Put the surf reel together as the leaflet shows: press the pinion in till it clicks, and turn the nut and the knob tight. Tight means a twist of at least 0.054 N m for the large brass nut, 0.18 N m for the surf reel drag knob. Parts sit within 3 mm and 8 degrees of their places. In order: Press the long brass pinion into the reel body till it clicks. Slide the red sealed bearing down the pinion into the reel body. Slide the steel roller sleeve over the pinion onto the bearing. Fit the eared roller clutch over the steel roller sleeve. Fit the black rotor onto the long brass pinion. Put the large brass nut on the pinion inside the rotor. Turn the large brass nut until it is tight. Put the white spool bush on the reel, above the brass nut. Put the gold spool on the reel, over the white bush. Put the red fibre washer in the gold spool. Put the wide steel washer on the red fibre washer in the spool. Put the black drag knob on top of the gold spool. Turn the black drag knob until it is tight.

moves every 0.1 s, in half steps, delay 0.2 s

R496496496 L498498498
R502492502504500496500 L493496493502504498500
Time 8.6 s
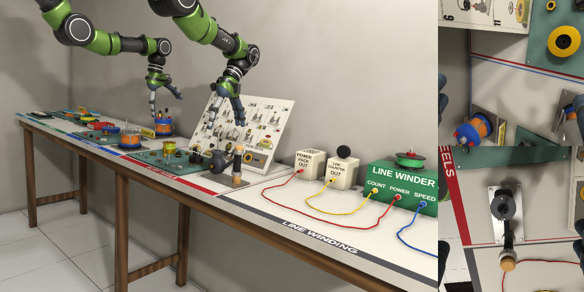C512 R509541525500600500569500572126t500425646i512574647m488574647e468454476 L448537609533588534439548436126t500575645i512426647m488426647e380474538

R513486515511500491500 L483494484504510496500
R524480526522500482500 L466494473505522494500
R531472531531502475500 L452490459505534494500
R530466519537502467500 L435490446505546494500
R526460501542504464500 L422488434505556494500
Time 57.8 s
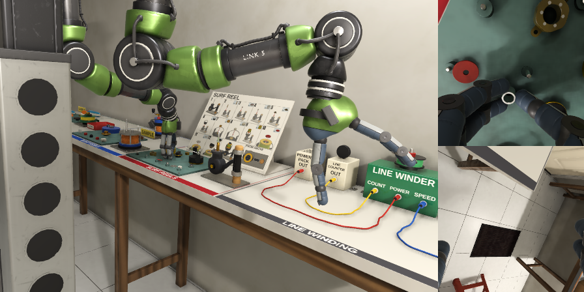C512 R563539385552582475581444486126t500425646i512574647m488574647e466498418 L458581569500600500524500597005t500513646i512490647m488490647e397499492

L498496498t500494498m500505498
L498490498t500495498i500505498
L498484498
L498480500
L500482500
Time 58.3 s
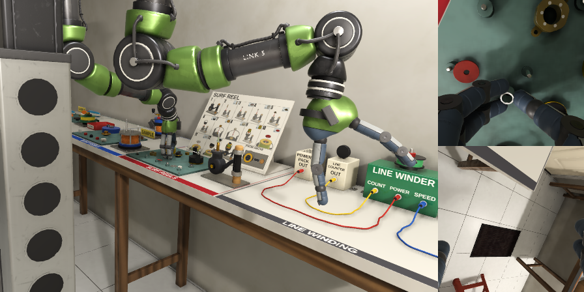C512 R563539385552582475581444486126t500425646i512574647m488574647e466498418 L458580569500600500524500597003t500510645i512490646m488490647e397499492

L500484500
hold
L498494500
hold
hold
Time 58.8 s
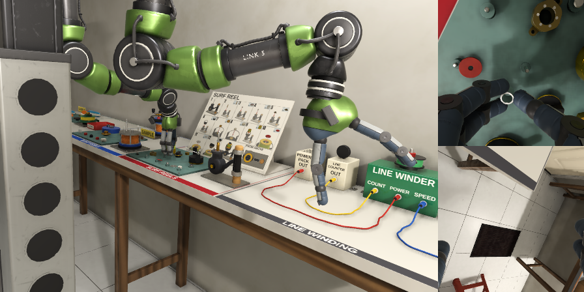C512 R563539385552582475581444486126t500425646i512574647m488574647e466498418 L458577569500600500524500597003t500510645i512490646m488490647e396499491

L498482498
L502466496500502500500
L513446485500504500500
L529436471500510500500
L551432453498516500500
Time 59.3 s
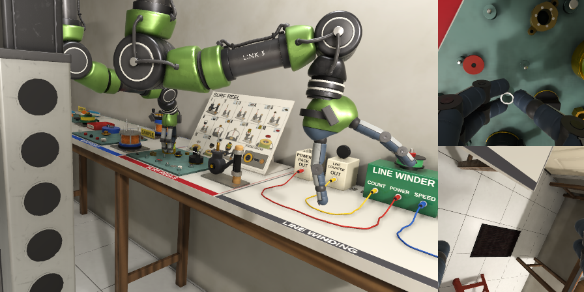C512 R563539385552582475581444486126t500425646i512574647m488574647e466498418 L459574568500600500525500597003t500510645i512490646m488490647e396499490

L566434438498520502500
L577436431496522502500
L581436427496524500500
L582436425496524500500
L582436425496524500500
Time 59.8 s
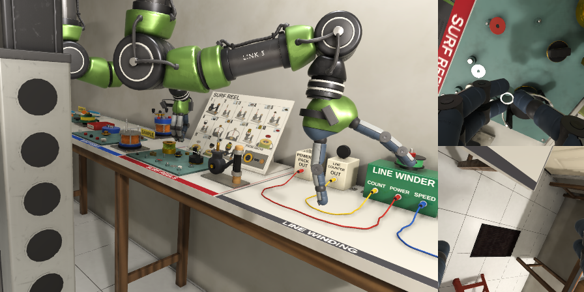C512 R563539385552582475581444486126t500425646i512574647m488574647e466498418 L471559557499600499537501593003t500510645i512490646m488490647e395499490

L581436427496524500500
L581436427494524499500
L579436427494524501500
L577438429496524502500
L570446436496520500500
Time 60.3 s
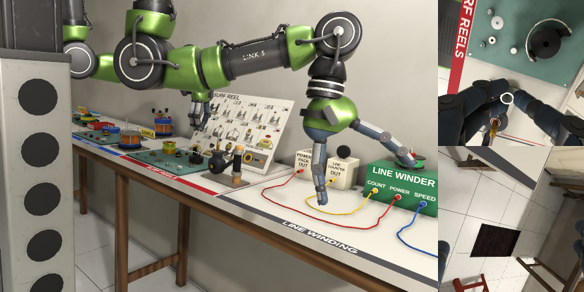C512 R563539385552582475581444486126t500425646i512574647m488574647e466498418 L489546541499600497553504585003t500510645i512490646m488490647e401499493

L559460447496518500500
L544482460496514500500
L531504471498510500500
L516520481
L505528490
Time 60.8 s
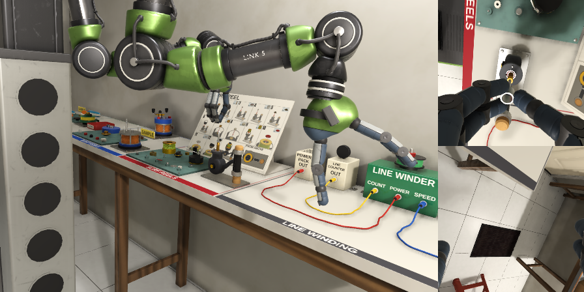C512 R563539385552582475581444486126t500425646i512574647m488574647e466498418 L503537529497600494564506576003t500510645i512490646m488490647e411498496

L500522496
hold
hold
hold
L496512502498502500500m500506497
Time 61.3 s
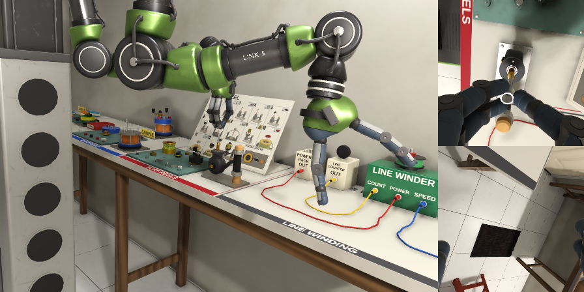C512 R563539385552582475581444486126t500425646i512574647m488574647e466498418 L505541527497600494565506575003t500510645i512490646m488490647e412498495

L496524502496502500500
L496542502
L496550502
L496548500
L498538500
L498524500
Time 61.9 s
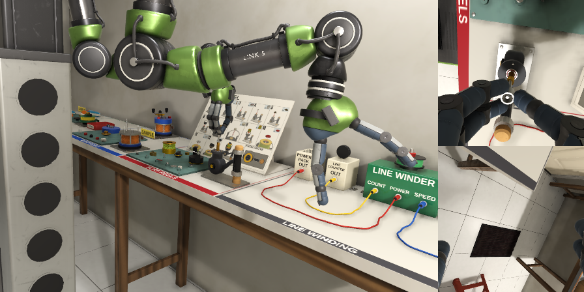C512 R563539385552582475581444486126t500425646i512574647m488574647e466498418 L505546527497600493566507575003t500510645i512490646m488490646e411498495

L498516500
hold
hold
hold
L498510500502500500500
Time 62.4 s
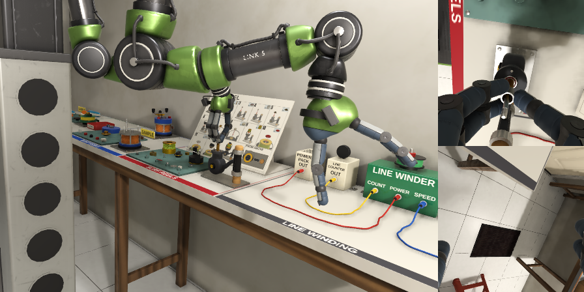C512 R563539385552582475581444486126t500425646i512574647m488574647e466498418 L505553527497600493566508575003t500510645i512490646m488490646e411498495

L498522498504500500500
L498530498506500501500
L496528498506500501500
L498522500
L498516500
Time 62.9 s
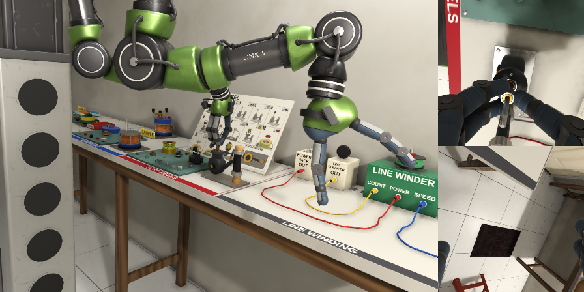C512 R563539385552582475581444486126t500425646i512574647m488574647e466498418 L505557527497600494566506575003t500510645i512490646m488490646e411498495

L498508500502500500500
hold
hold
hold
Lt500497499i500503499m500504499
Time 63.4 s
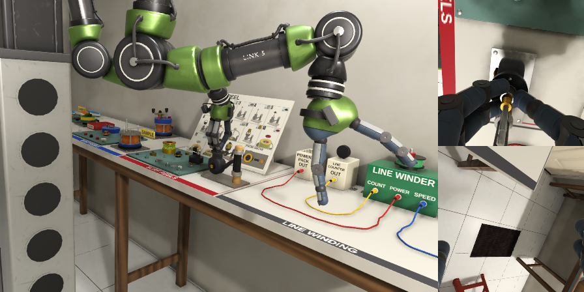C512 R563539385552582475581444486126t500425646i512574647m488574647e466498418 L505560527496600497566505575003t500510645i512490646m488490646e411498495

Lt500499500i500501500m500501500
Lt500501500i500499500m500499500
Lt500502500i500498500m500498500
Lt500503500i500497500m500497500
Lt500504500i500496500m500496500
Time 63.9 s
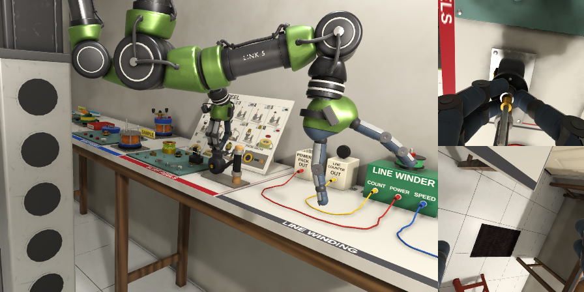C512 R563539385552582475581444486126t500425646i512574647m488574647e466498418 L505560527496600497566505575006t500512645i512488646m488489646e411498495

Lt500514500i500487500m500487500
Lt500520500i500486500m500485500
Lt500520500m500489500
Lt500508500
Lt500499500
hold
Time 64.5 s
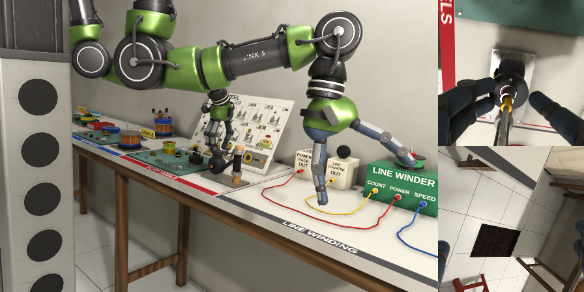C512 R563539385552582475581444486126t500425646i512574647m488574647e466498418 L505560527496600497566505575039t500530645i512475647m488474647e411498495

L498494500t500497500
L498480500
L498460500
L496436502500494500500
L494420503500488500500
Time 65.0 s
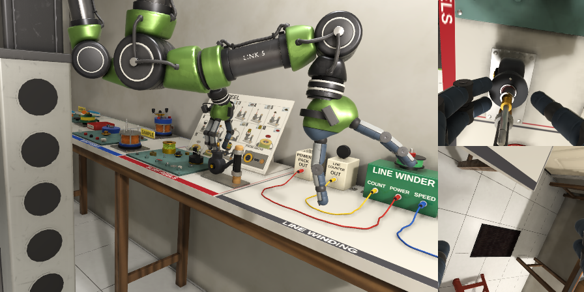C512 R563539385552582475581444486126t500425646i512574647m488574647e466498418 L505559527496600497566505575039t500529645i512472647m488473647e411498495

L487422507500474500500
L483434512500460500500
L476456518500444500500
L472476521500432500500
L468492523500424500500
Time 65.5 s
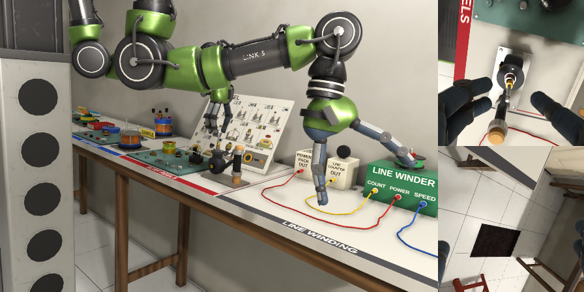C512 R563539385552582475581444486126t500425646i512574647m488574647e466498418 L503545528497600496556505583039t500529645i512472647m488473647e411498495

L467502525500420500500
L467506525498420502500
L467508527494420501500
L467508527490420499500
L465510527486420497500
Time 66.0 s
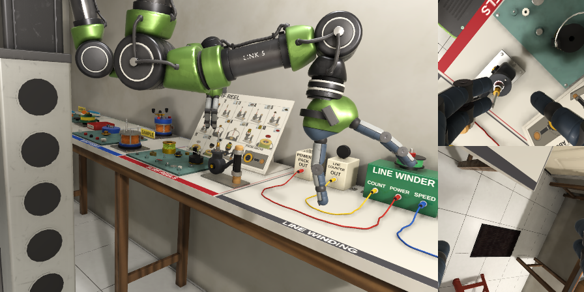C512 R563539385552582475581444486126t500425646i512574647m488574647e466498418 L497542533500600495503505600039t500529645i512472647m488473647e414497496

L465508525481422492500
L465508525477424488500
L465508525476424482500
L465508525476424480500
L466508523480424478500
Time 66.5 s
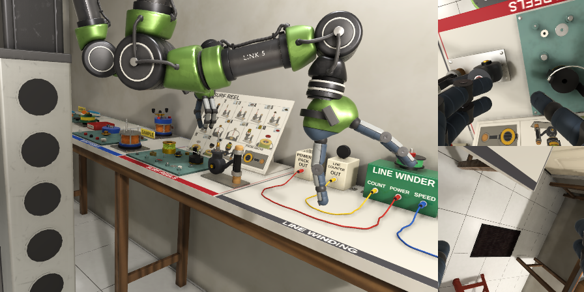C512 R563539385552582475581444486126t500425646i512574647m488574647e466498418 L491544538508599487452515586039t500529645i512472647m488473647e415497499

L466508521484424478500
L464510521488424479500
L464510521492422481500
L466510521496422483500
L468508521499420488500
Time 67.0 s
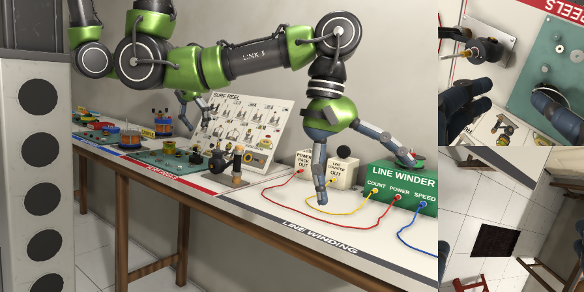C512 R563539385552582475581444486126t500425646i512574647m488574647e466498418 L484546544535592484416538538039t500529645i512472647m488473647e408498499

L466508521501420490500
L468508521501418492500
L468510521500418496500
L468508521500418500500
L468508523500418502500
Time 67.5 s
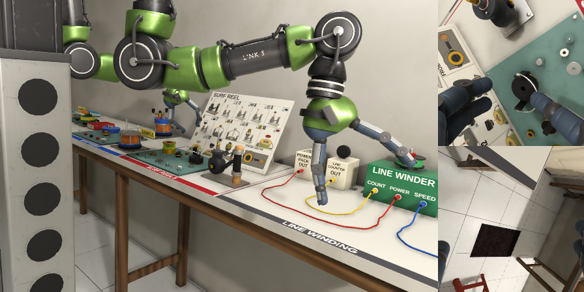C512 R563539385552582475581444486126t500425646i512574647m488574647e466498418 L478548549547588509413547484039t500529645i512472647m488473647e399499494

L470508521498418502500
L470510521498418502500
L470510521496418504500
L470508523494418503500
L469506525492420503500
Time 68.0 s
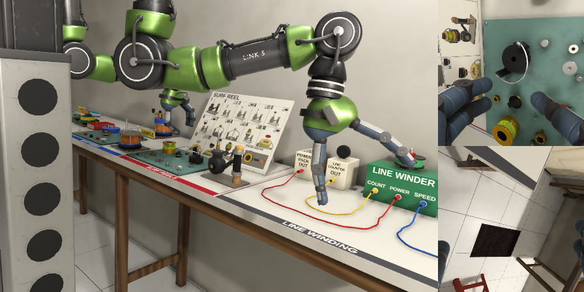C512 R563539385552582475581444486126t500425646i512574647m488574647e466498418 L471550555533588533439547436039t500529645i512472647m488473647e397499492

L471506525490420503500
L471508525486420503500
L471508525482420502500
L471508525478422500500
L471506525474422496500
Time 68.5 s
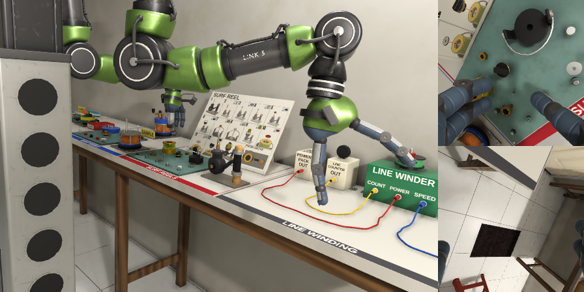C512 R563539385552582475581444486126t500425646i512574647m488574647e466498418 L464552560507592540486540409039t500529645i512472647m488473647e400499495

L469506525473424493500
L469506525471424489500
L469506525471426485500
L469508525476426482500
L467508525480424482500
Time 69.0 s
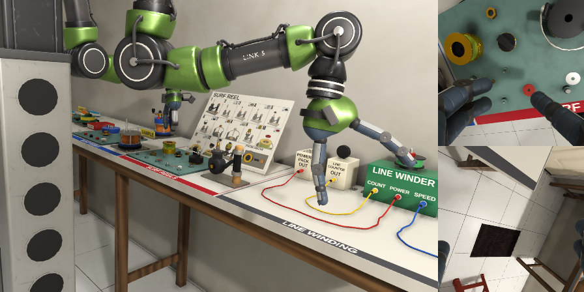C512 R563539385552582475581444486126t500425646i512574647m488574647e466498418 L459554565491597522536524410039t500529645i512472647m488473647e404498501

L465508525486422483500
L465508525491420487500
L468508523495420489500
L469508525499420494500
L468508523500420496500
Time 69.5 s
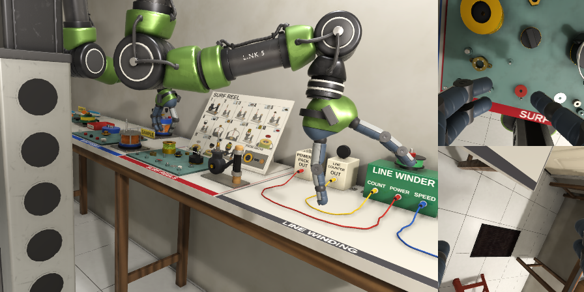C512 R563539385552582475581444486126t500425646i512574647m488574647e466498418 L452556571497600502582503443039t500529645i512472647m488473647e401498501

L467508525500420498500
L468510523502420498500
L470516523502424498500
L472530519502432498500
L476544516502442500500
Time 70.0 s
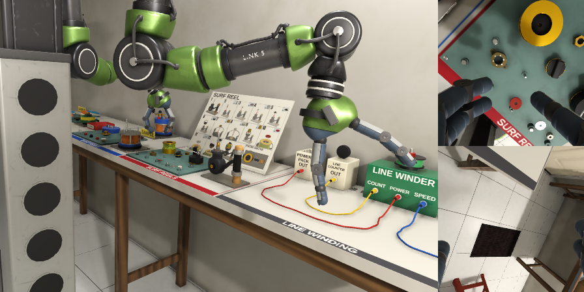C512 R563539385552582475581444486126t500425646i512574647m488574647e466498418 L445558577501600499600499506039t500529645i512472647m488473647e398499494

L483562510502458500500
L489574505502474500500
L494568503502488500500
L496554500
L498530500
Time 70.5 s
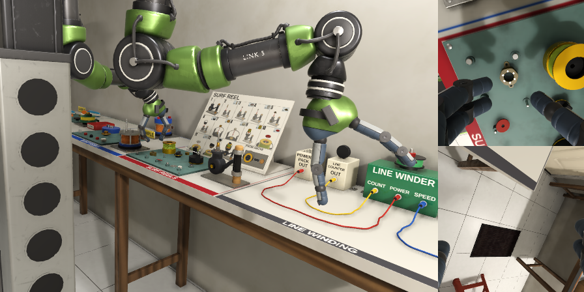C512 R563539385552582475581444486126t500425646i512574647m488574647e466498418 L441569580502600501589498545039t500529645i512472647m488473647e396499491

L498512498500500500500
L498502498
hold
hold
hold
hold
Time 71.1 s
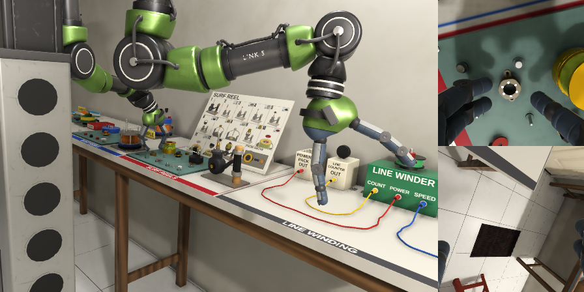C512 R563539385552582475581444486126t500425646i512574647m488574647e466498418 L440576580501600501588498547039t500529645i512472647m488473647e397499492

L500498498
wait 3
L498510500
L498522500
L498528500
L498524498
L498514498
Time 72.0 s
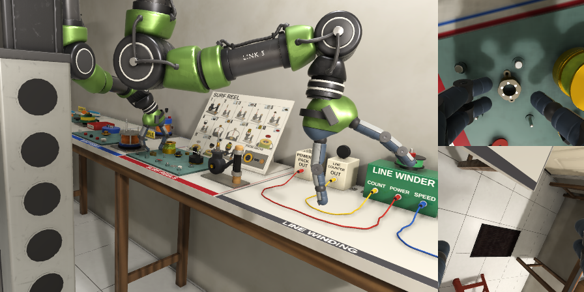C512 R563539385552582475581444486126t500425646i512574647m488574647e466498418 L440577580501600501588498547039t500529645i512472647m488473647e397499493

hold
hold
hold
Lt500496500i500505500m500505500
hold
L500500500t500496500i500505500m500505500
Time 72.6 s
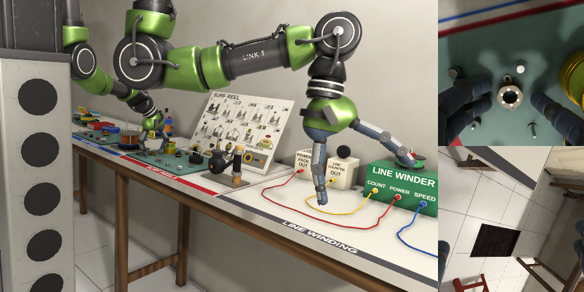C512 R563539385552582475581444486126t500425646i512574647m488574647e466498418 L440581580501600501588498547039t500529645i512472646m488473646e397499494

Lt500496500i500505500m500505500
Lt500496500i500505500m500505500
Lt500496500i500505500m500505500
L498500498t500496500i500505500m500505500
Lt500496500i500505500m500505500
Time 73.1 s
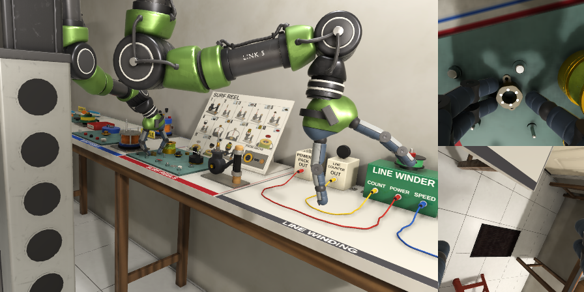C512 R563539385552582475581444486126t500425646i512574647m488574647e466498418 L441581580501600501588498547026t500523645i512480646m488480646e397499494

Lt500500501i500501500m500501500
Lt500497499i500502499m500502499
Lt500495498i500503499m500503499
Lt500493498i500505499m500505499
L498498500
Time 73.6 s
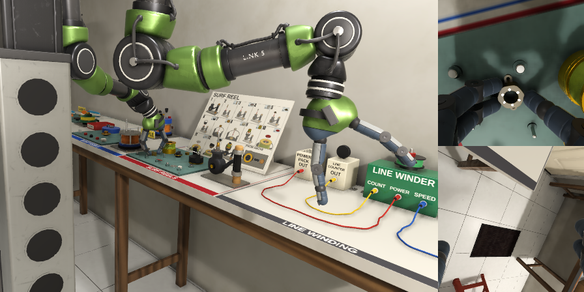C512 R563539385552582475581444486126t500425646i512574647m488574647e466498418 L440581580501600501588498547021t500521646i512483647m488482647e397499494

L498494500
L498490500i500505498
L500484500m500505498
L500480498
L500480498
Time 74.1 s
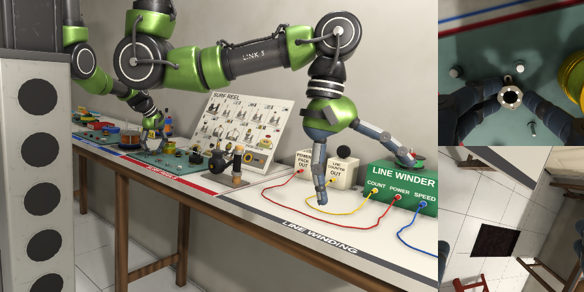C512 R563539385552582475581444486126t500425646i512574647m488574647e466498418 L440580580501600501588498547020t500520645i512483647m488483647e397499493

L498486498
hold
hold
hold
L498482500
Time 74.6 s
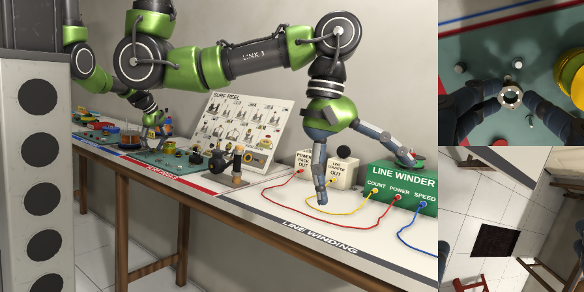C512 R563539385552582475581444486126t500425646i512574647m488574647e466498418 L441577580501600501588498547020t500520645i512483647m488483647e397499493

L498460498
L500434498500504500500
L503418494500508500500
L507414493500522500500
L511422489500536500500
L518440484500554500500
